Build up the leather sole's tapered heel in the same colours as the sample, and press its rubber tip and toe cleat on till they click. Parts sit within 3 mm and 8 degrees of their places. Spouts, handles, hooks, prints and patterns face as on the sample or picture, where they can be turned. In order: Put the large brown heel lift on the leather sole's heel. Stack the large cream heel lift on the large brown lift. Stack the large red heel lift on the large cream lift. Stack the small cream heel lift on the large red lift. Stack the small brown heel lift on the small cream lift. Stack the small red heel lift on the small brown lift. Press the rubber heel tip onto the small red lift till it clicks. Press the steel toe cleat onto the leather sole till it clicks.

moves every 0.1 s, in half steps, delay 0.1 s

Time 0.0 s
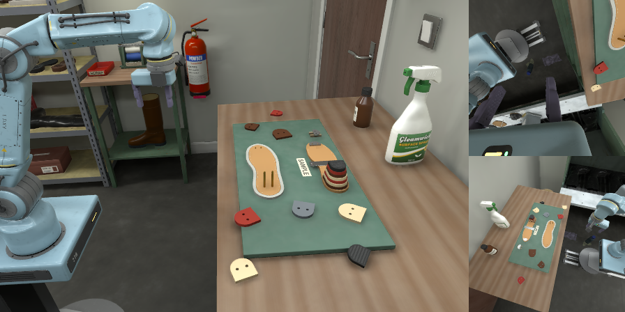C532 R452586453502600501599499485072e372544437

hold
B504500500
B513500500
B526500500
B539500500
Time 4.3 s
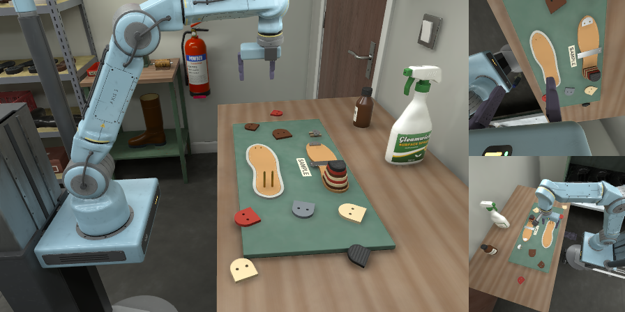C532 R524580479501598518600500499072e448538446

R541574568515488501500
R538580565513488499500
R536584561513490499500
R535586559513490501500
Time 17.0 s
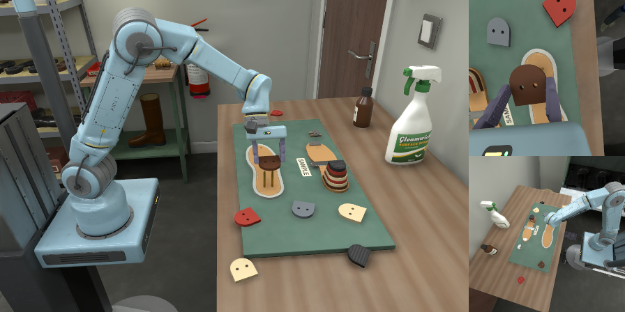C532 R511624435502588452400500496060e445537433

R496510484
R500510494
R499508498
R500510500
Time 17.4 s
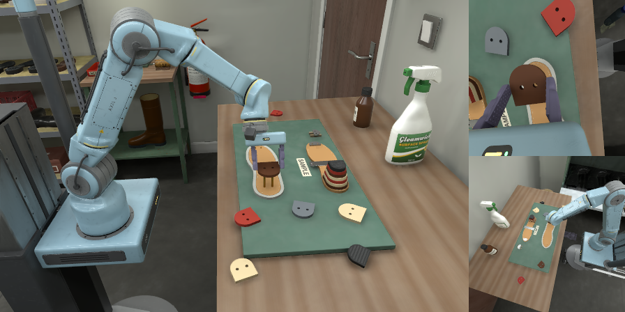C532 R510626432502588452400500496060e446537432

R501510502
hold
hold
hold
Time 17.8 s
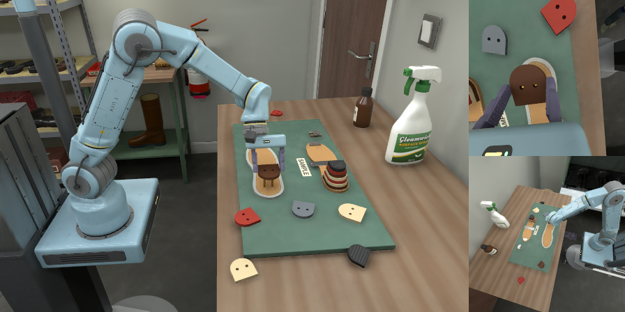C532 R510628432502588452400500496060e446537432

R500506500e505504492
R500516500
R499530498
R500540500
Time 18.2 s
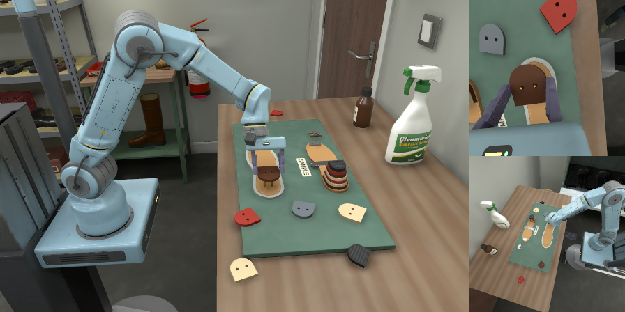C532 R510631432502588452400500496060e448538431

R500542500
R500540500
R500528500
R501514502
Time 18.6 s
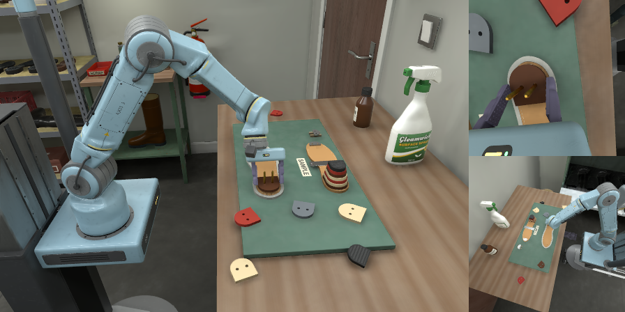C532 R510639432502588452400500496060e453541431

hold
R500502500
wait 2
R500502500501500502510
hold
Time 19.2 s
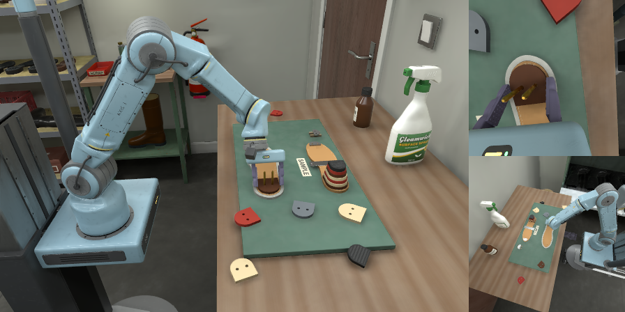C532 R510640432502587452400500496061e453542432

hold
hold
R499500498
R496500500
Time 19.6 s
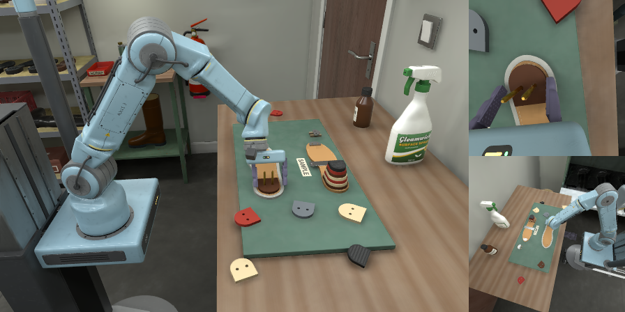C532 R510640432501588452400500496070e453542431

R496498500
R498494501
R500484500
R500468500
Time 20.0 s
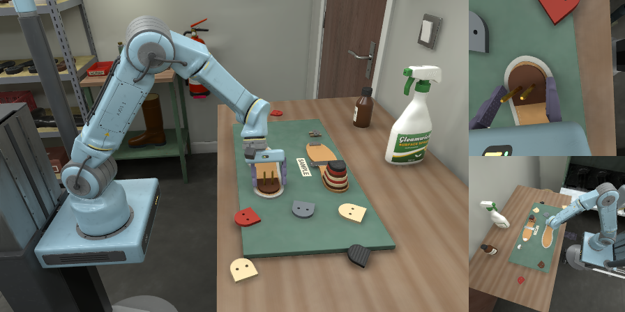C532 R509638432501588452400500496070e452541432

R501452497
R505438496500498500500
R514436491500494500500
R524444484499488498500e482488486
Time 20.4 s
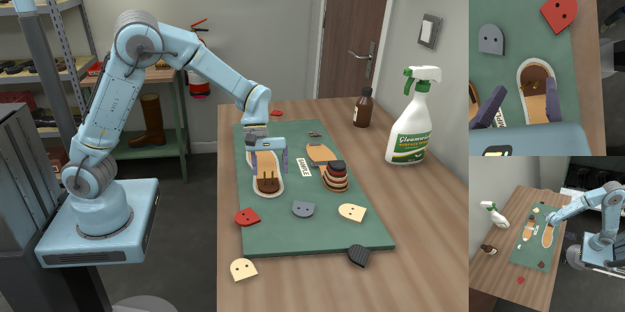C532 R511626431503588452400500494070e446537432

R539458472498480501500
R556474462498472501500
R567488457499468498500
R572498453499466498500
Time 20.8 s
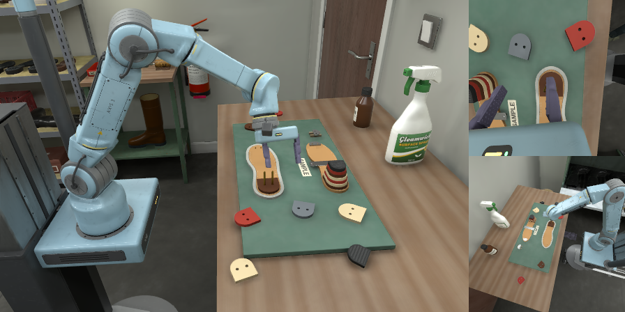C532 R522620424512587453403500475070e447537426

R573506451497464499500
R577512449497462499500
R578516451499462498500e535534450
R578520451499462498500e535540446
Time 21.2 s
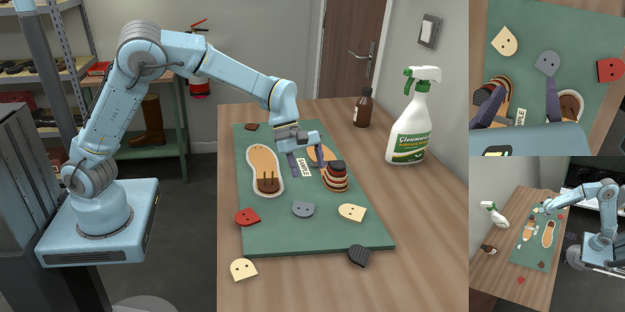C532 R538622413525587457413500450070e453543417

R578526453499462498500e538544447
R577530456499464498500e538548449
R570534458499464496500e535550450
R559536465499466496500e529548453
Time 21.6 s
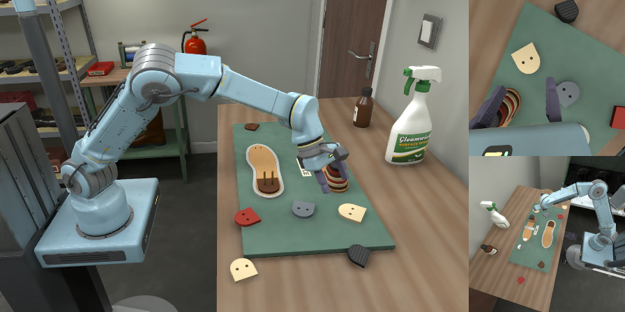C532 R554628403537586464430500428070e461554406

R546532476499470498500
R530528484499476498500
R516520492499482498500
R506510498500490500500
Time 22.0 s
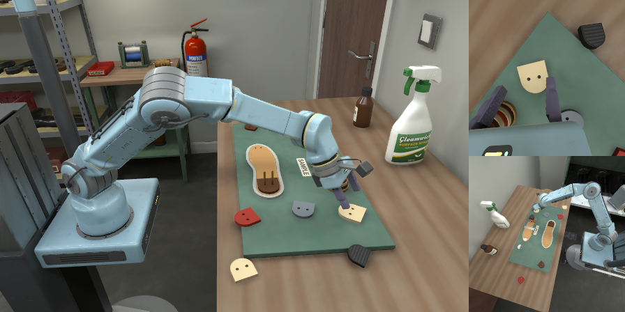C532 R561634399543585471445500417070e465560399

R503506501
hold
R500500500
hold
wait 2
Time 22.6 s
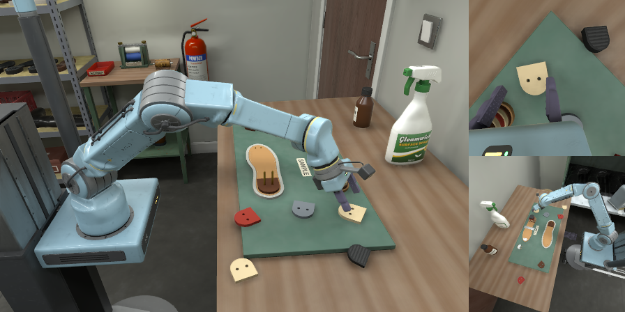C532 R562634399544585472446500416070e465561399

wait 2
R502504499
R503512497
R506522493
R508528493
R506526493
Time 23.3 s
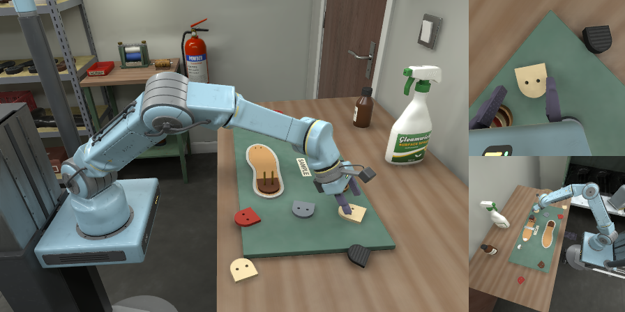C532 R563638398544585472446500416070e467564398

R503520497
R499514498
R500510500
hold
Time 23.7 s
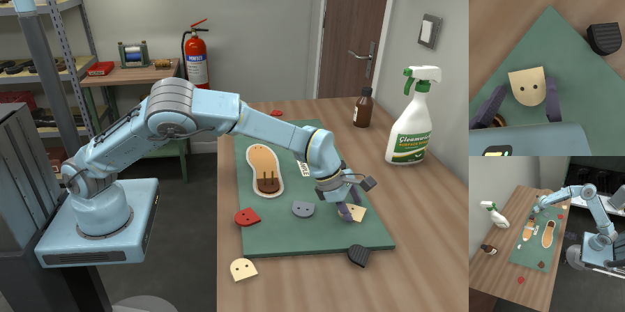C532 R563642397544585472446500416070e468565398

hold
hold
R500500500500500500478
hold
hold
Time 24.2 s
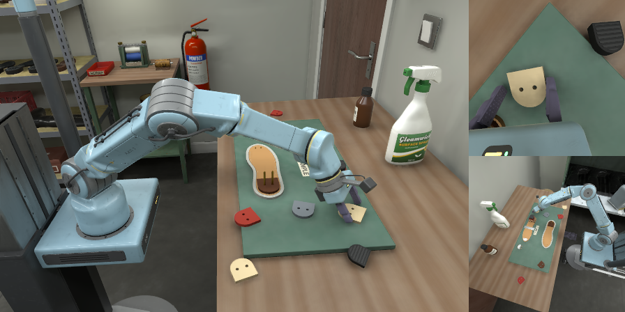C532 R563642397544585472446500416066e468565398

hold
hold
hold
R500498500
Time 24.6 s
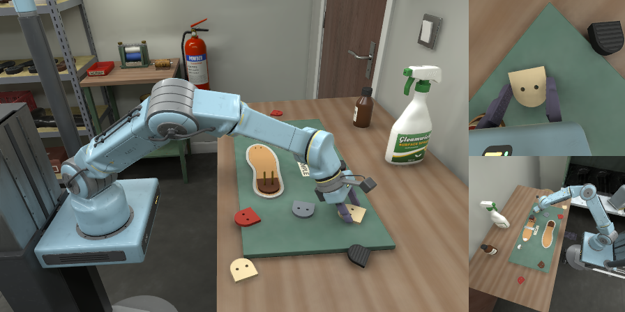C532 R563642397544585472446500416057e468565398

R500496500
R500488500499500498500
R498480501499498498500
R496474501499492496500
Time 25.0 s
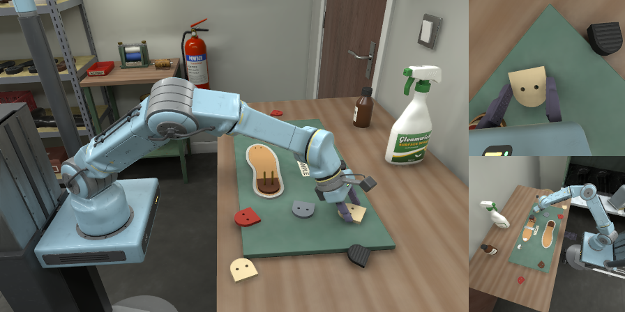C532 R563640397544585472446500416057e467564398

R493470503497486493500
R489470504493482488500
R487472505492476484500
R488478507493470481500e462472484
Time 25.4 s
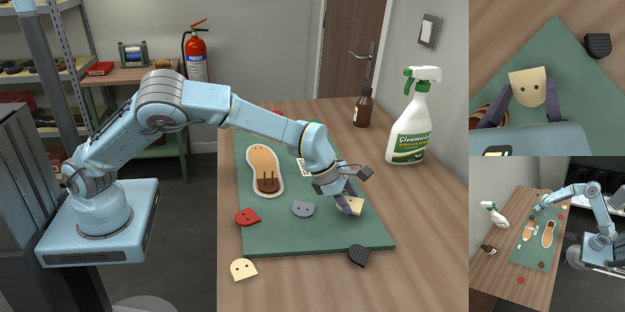C532 R561634398553581474456500410057e461558397

R486482508493468481500e461476483
R483484511495468481500e464476484
R483482511497466482500
R483484511498466484500
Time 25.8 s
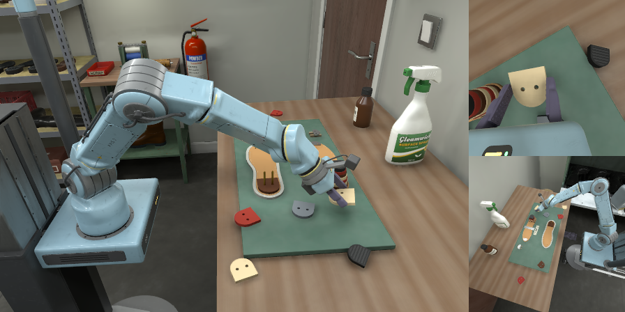C532 R558630400569571485479500402057e453552393

R481488512499464485500
R482488513500462489500
R481488512501462491500
R482488515501462491500
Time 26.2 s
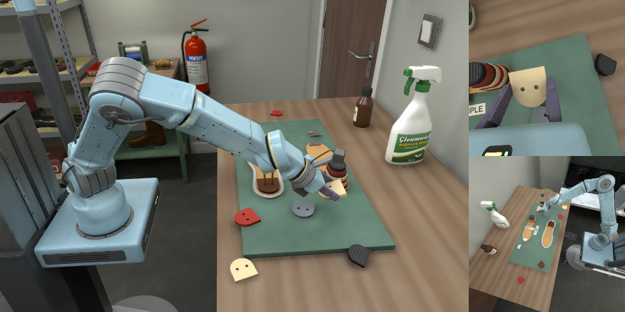C532 R554627403577564506507500400057e446552387

R480490514502462493500
R480490516502462493500
R479490519502462493500
R478492515501462497500
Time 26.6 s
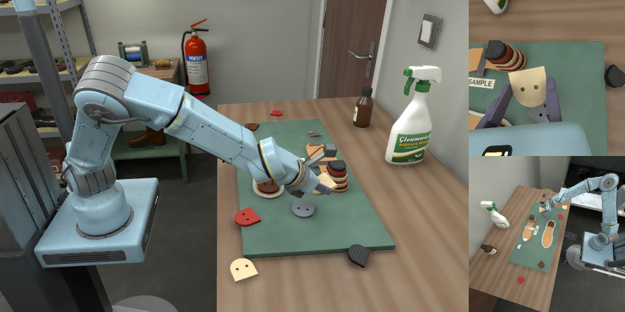C532 R549624406576559528535500406057e443550386

R479492517500462500500
R480494520500462500500
R479496519499462503500
R477496519498462505500
